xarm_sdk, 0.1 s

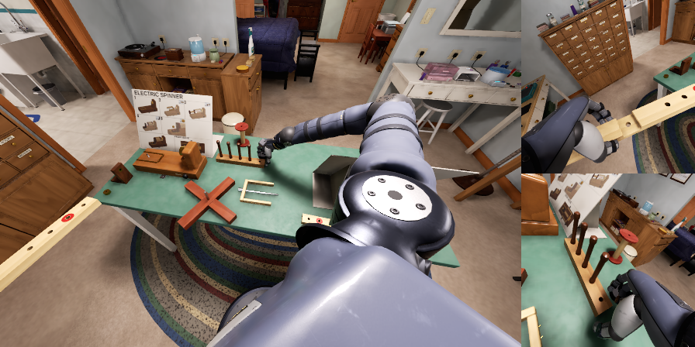R 526 -475 55, 6 20 -98, 96 -28 0, 41, tips 15 8 124, 15 85 125, 6 44 74, -10 40 66, -22 39 60. L 479 341 267, 12 -22 -97, -87 -50 0, 29, tips 13 -23 124, 22 -67 125, 4 -67 125, -10 -43 56, -22 -42 51. Base. Head -44 50. Camera 106 -54 655, 46 -45 -77, -69 -72 0
right.set_servo_cartesian([526.5, -474.8, 55.2, -179.9, -11.8, 73.6])
right.set_gripper_position(367)
right.move_thumb(15.1, 8.1, 124.0)
right.move_index(15.0, 85.4, 125.3)
right.move_middle(6.2, 43.7, 74.5)
right.move_ring(-9.9, 40.2, 65.9)
right.move_little(-21.6, 39.1, 59.7)
left.set_servo_cartesian([479.3, 340.7, 267.1, 179.7, -14.9, -59.9])
left.set_gripper_position(259)
left.move_thumb(13.3, -23.2, 124.2)
left.move_index(22.3, -67.5, 125.4)
left.move_middle(4.5, -67.5, 124.6)
left.move_ring(-9.9, -43.3, 55.6)
left.move_little(-21.8, -41.6, 50.8)
base.move(0.0, 0.0, 0.0)
head.move(-44.0, 50.0)

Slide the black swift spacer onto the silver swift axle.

right.set_servo_cartesian([561.2, -510.0, 51.0, -179.9, -10.7, 71.1])
right.move_thumb(15.2, 8.1, 123.9)
right.move_index(15.0, 85.6, 125.3)
right.move_middle(6.2, 43.7, 74.6)
right.move_ring(-10.0, 40.2, 66.0)
right.move_little(-21.4, 39.1, 59.8)
left.set_servo_cartesian([479.3, 340.7, 267.4, 179.7, -15.0, -59.9])
left.set_gripper_position(127)
left.move_thumb(18.3, -66.3, 105.2)
left.move_index(20.3, -42.7, 115.5)
left.move_middle(4.9, -46.9, 115.3)
left.move_ring(-10.1, -43.6, 55.4)
left.move_little(-21.3, -41.6, 50.7)
head.move(-43.9, 50.0)
